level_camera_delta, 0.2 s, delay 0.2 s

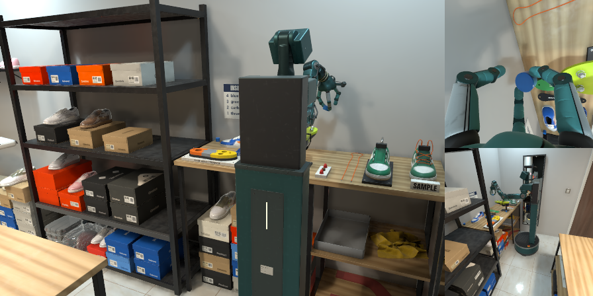R 556 287 1790, 23 95 21, -93 28 -25, 46, tips 0 -36 152, 26 15 154, -24 14 153. Base. Camera 559, -1 27 96, 100 3 0

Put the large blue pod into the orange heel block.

R399489521506487504485t500500500i494497498m505497499 B500500500
